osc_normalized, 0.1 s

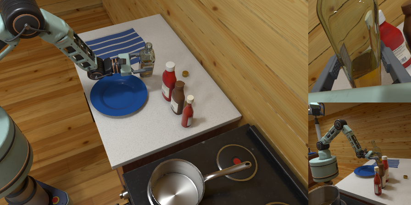R 569 -524 184, 53 -85 1, -76 -48 -43, 61. Camera -205 -846 943, 58 22 -78, 36 -93 0

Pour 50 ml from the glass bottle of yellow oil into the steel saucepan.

[-0.146, -0.033, -0.001, 0.064, -0.094, -0.008, -0.28]
